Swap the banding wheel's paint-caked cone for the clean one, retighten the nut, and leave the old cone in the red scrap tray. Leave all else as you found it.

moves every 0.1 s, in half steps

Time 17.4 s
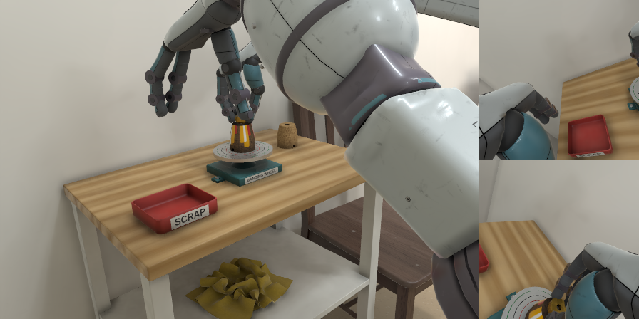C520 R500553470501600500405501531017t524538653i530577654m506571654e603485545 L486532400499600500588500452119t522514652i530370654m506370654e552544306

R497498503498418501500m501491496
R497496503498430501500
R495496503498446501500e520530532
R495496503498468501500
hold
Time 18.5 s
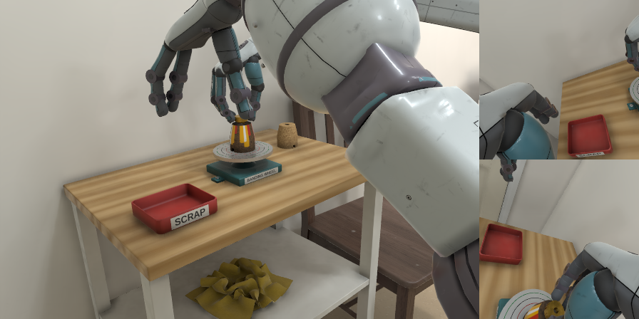C520 R497553471500600500401500487026t525527654i530577654m506571654e608492554 L486532401499600500588500452119t522514652i530370654m506370654e552544307

R456502526500524500500t499505499m500503500
R456502517500526500500t499510499i500502500e478492474
R460502502499526502500t502511498i500505500m500505500e474486466
R467500485499526502500t504506498i500509500m500512500e473482462
R480502474500526500500t504500499i500509500m500514500e471490461
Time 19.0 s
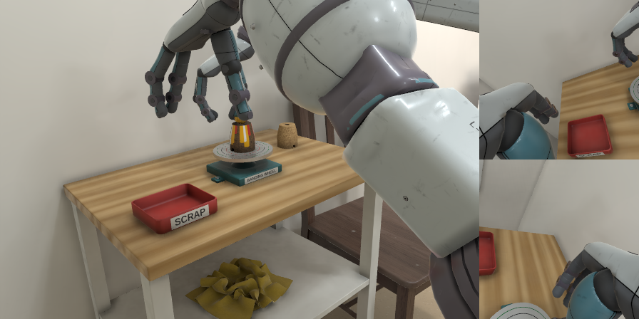C520 R488553474500600499400500508030t519533652i530585654m506581654e603490548 L485532401500600499588500452119t522514652i530370654m506370654e552545307

R492500469500526500500t505495500e478484465
R508500471500526500500t505493501i500502500e483482471
R521502476502526501500t504491501
R530500487502526501500t501490502
R535502499500526500500t499489502
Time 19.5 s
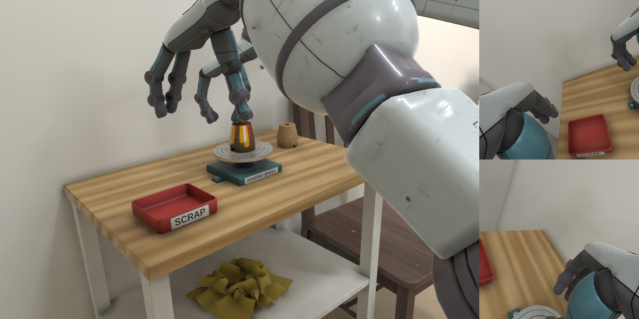C520 R492552468500600500405500530039t526530652i530589654m506588654e600486542 L485532400500600500588500452119t522514652i530370654m506370654e552544306

R536502514500526500500t496490502
R530500527500526500500t496493501
R519500536501526498500t495496500e511486507
R508500539501524498500t495500500e509486504
R495500536501524498500t496503499
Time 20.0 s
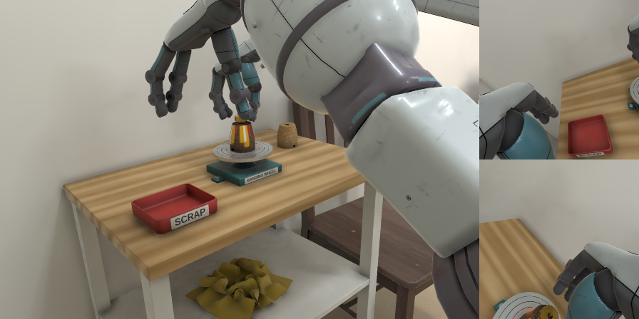C520 R497553476500600499414500551050t521518654i530589654m506588654e602483544 L486532401499600500588500452119t522514652i530370654m506370654e552544306

R483500533500524500500t496506499
R474500522500524500500t499508499
R470500511500524500500t502509500
R471500492500526500500t505510500
R476502479500526500500t507508500
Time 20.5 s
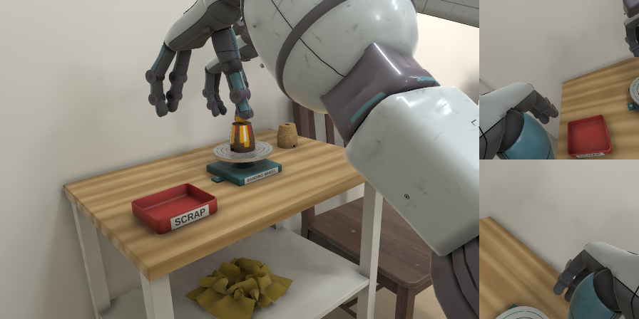C520 R491552480500600499427500568038t514530652i530589654m506588654e599484539 L486532401499600499588500452119t522514652i530370654m506370654e552544307

R488502468502526501500t509504500e468494448
R499502463502524501500t509498501e471492451
R515502465500524500500t507493502e481492464
R529504475500524500500t504490502e488494476
R538502487501526498500t500489502e495492486
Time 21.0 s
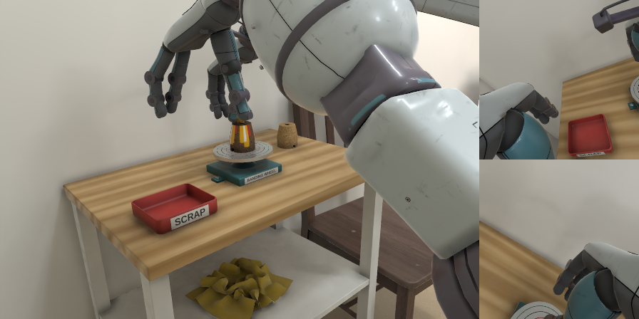C520 R494552473499600500444500583037t528531653i530589654m506588654e593482530 L485532400500600500588500452119t522514652i530370654m506370654e552544306

R539502500501524498500t497490501
R535500515501524498500t494493500
R530500527500524500500t492497500
R519500536500524500500t492501499
R506500539501524498500t493505499
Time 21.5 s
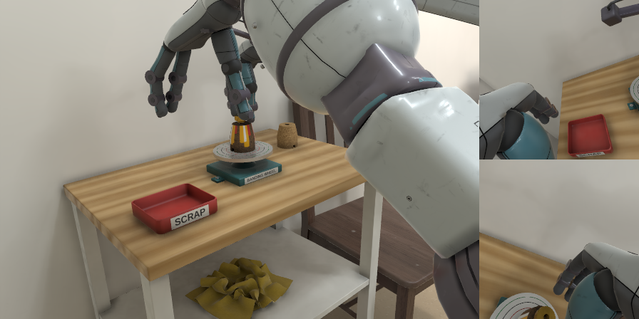C520 R501552478499600500463500593051t520518654i530589654m506588654e595482531 L486532400499600500588500452119t522514652i530370654m506370654e552544306

R491500535501524498500t496508499e494500490
R479500525501524498500t500509499
R472500511500524500500t503510500
R469500498500526500500t507508500
R474502483500526500500t510504501
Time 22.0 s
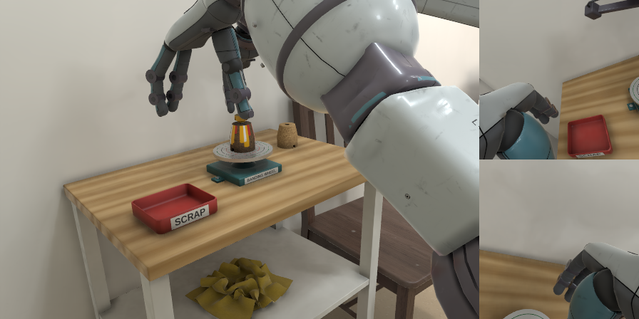C520 R497552483500600499484501599035t515533652i530589654m506588654e592483527 L486532401499600499588500452119t522514652i530370654m506370654e552544307

R481504470500526500500t510499501
R496504462502524501500t508494501e472520456
R508504461502524501500t505490502e474534466
R523502467501524498500t500488502
R531504475499522498500t496488502
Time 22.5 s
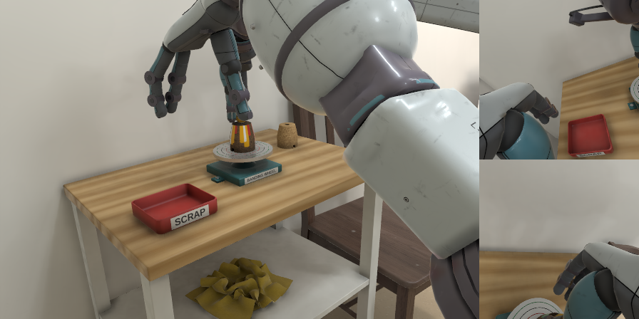C520 R498552475499600500506500600040t530528653i530589654m506588654e586489518 L485532400500600500588500452119t522514652i530370654m506370654e552544306

R524500486500514500500t493491501
Rt491496500
R502500499t492500499
Rt495502499
Rt497503499
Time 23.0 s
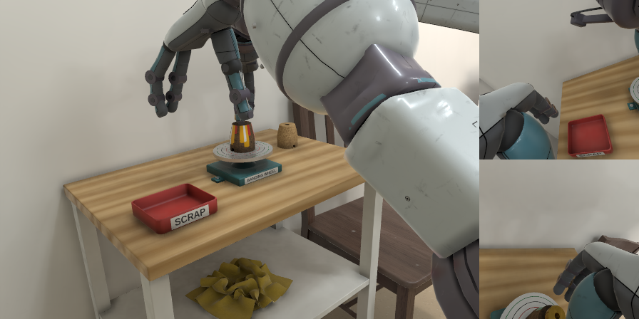C520 R500552474499600500511500599047t520521653i530589654m506588654e586490518 L486532401499600500588500452119t522514652i530370654m506370654e552544306

Rt498504500
R508498502t499505500
R521498508t500505500e509488515
R526498517t501506499e517470521
R524498527e520460520
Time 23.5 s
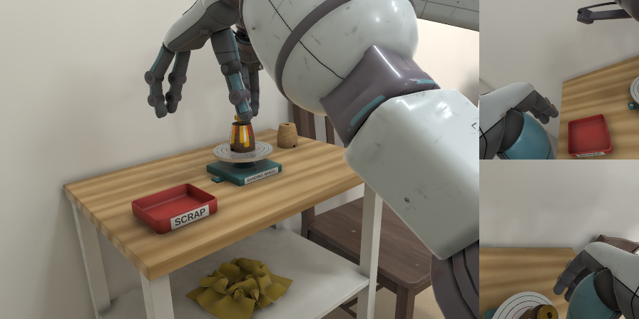C520 R504552475499600500510500599047t519521654i530589654m506588654e587487520 L485532400500600500588500452119t522514652i530370654m506370654e552544306

R511498536t501508499e521454514
R496498538t503509499e515464506
R481500532t505509499e502488499
R467500522t508508500e494502490
R461502506t509504501e487508478
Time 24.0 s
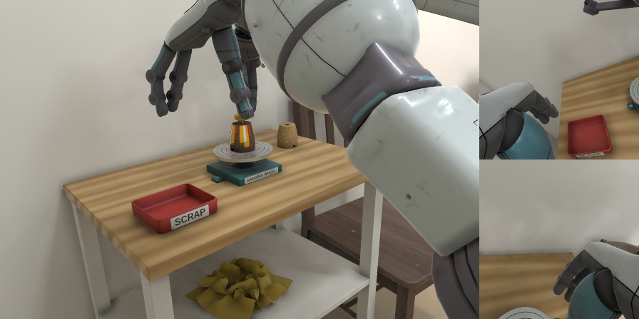C520 R502551483499600500510500599036t517533652i530589654m506588654e590481522 L486532401499600500588500452119t522514652i530370654m506370654e552544307

R464502488t508499501e482516473
R474502474t505495501e476532473
R484502467t502493501e478540480
R499504465500500500500t500491501e485530486
R513502466t497490501e495512495
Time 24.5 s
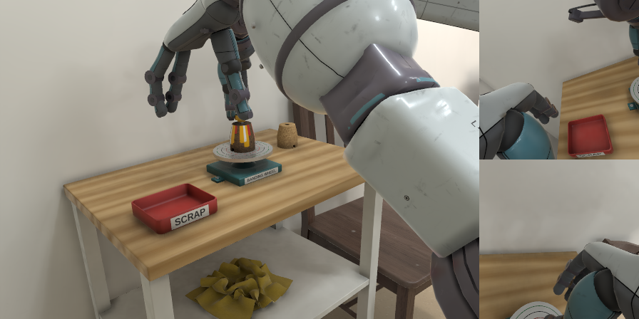C520 R497552477500600500511500599037t528532653i530589654m506588654e586487516 L485532401499600499588500452119t522514652i530370654m506370654e552544306

R527502474t495490501
R535500486t492492501e510488515
R536500503t491496500e517474521
R532498519t492501500e524456521
R519498530t494504499e522460518
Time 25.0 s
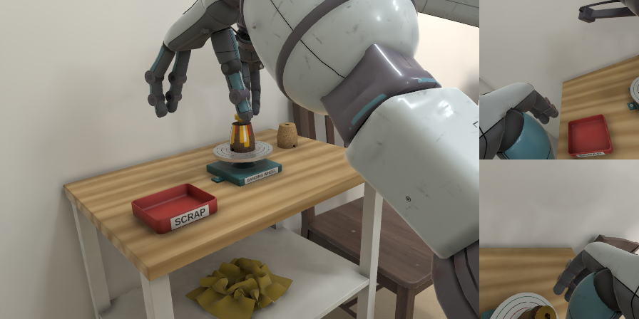C520 R504552476499600500510500599050t519518654i530589654m506588654e588483519 L486532400499600500588500452119t522514652i530370654m506370654e552544306

R505498536t497507499
R491500535t500508499
R476500529t503509500
R466500518t507509500
R460502502t512507501
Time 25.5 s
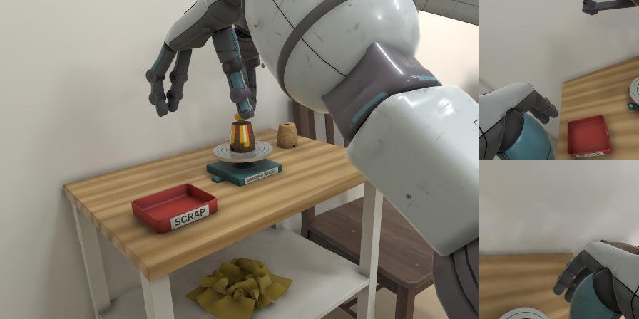C520 R502551483500600500510500600039t510529652i530589654m506588654e590481522 L486532401499600500588500452119t522514652i530370654m506370654e552544307

R463504484t514502501e478530474
R473504468t511497501e474544474
R489504464t505493501e480536480
R506502462t501491501
R513502466t499493501
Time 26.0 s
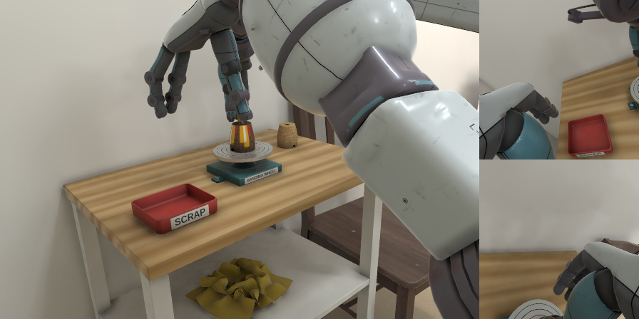C520 R497552475500600500511500599040t529528653i530589654m506588654e585488516 L485532400500600500588500452119t522514652i530370654m506370654e552545307

R506498469t496494501
R503500474t495497500
R505500481t496501500
R508500492t497503499
hold
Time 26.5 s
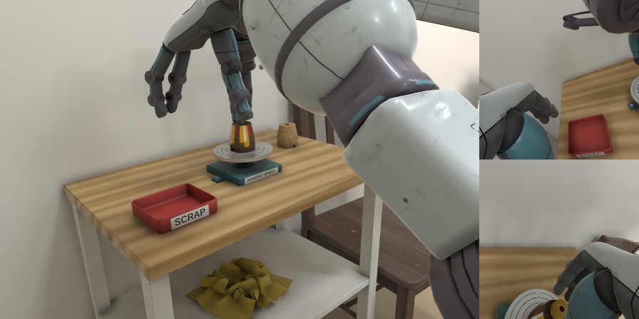C520 R499551470499600500511500599042t522526653i530589654m506588654e585488514 L485532400499600500588500452119t522514652i530370654m506370654e552545307

Rt499502500
hold
hold
R501504496t500502500i500497500m500497500
R503504495501500498500t500506500i500494500m500494500
R503504495t500509500i500491500m500491500
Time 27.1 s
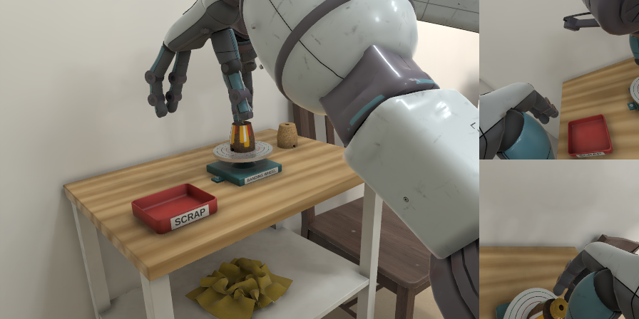C520 R499552470500600500510500599036t522530653i530586655m506586654e584489514 L486532401499600500588500452119t522514652i530370654m506370654e552545307

Rt500503500i499500500m500498500
Rt500510497i499494498m500497499
Rt502524492i499484495m500493497
Rt504536486i500475492m501487496
Rt503530489i500478493m501490497
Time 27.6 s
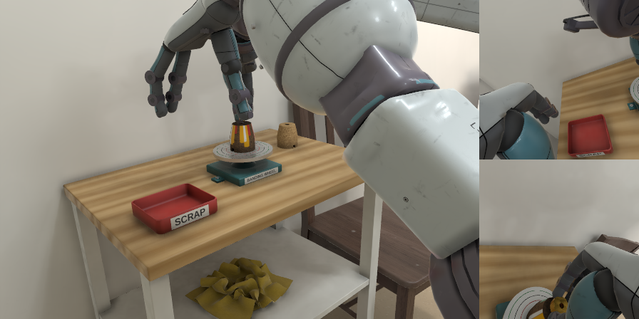C520 R499552470500600500511500599019t522540652i530580654m505579653e584489514 L486532401499600500588500452119t522514652i530370654m506370654e552545307

Rt503530489 Lt500499500i500502500m500502500
R500496500t503527490i499481493m500492497 Lt500495501i500505501m500505500
R500494500500496500500t503522493i499485495m500494498 Lt500492501i500507501m500508500
R502494501500470500500t503520493i499486495m500495498 Lt500490501i500509501m500510500
R502496501500442500500t503518494i498487496e528464543 Lt500490500i500510500m500511500
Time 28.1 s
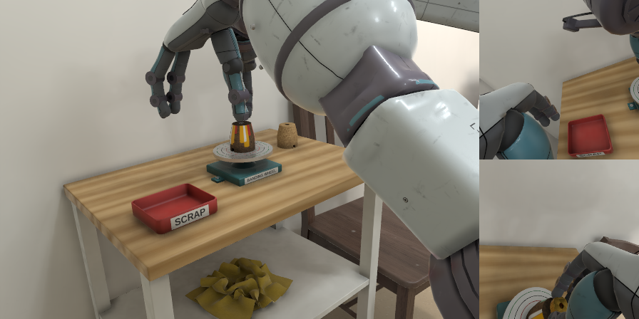C520 R499551470501600500503500600018t521540652i531579654m505578653e585488515 L485532400500600500588500452106t522505653i530379655m506378654e552545307

R502496501499416502500e543454565 Lt500490500i500510500m500511500
R502496501499402502500t503520493i499485495 Lt499490500i500510500m500511500
R504498501500396500500t503522492i500483494m501494497e556488595 Lt499489500i500510500m500510500
R502498501500396500500t503523492i500482494 Lt500494500i500503500m499500500
R502498501498410501500t503525491i499481493m501491497e554508587 Lt501489500i500505500m500503500
